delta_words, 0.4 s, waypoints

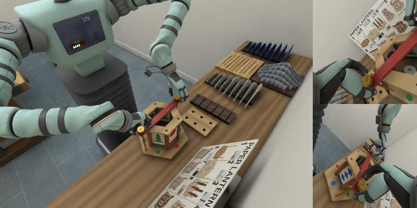R -93 489 323, 2 100 1, 76 -2 65, 42, tips 13 12 104, 20 66 105, 5 67 105. L 57 488 483, 1 100 1, -73 0 68, 42, tips 13 -12 104, 20 -67 105, 5 -68 105. Base. Camera 689, -5 74 67, 100 7 0

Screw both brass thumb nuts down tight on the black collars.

R left 2 up 24 near 2 tipaway 0 open 1t500500500i500500500m500500500 L right 2 up 24 away 2 ccw 1t500501500i500500500m500501500 B500500500
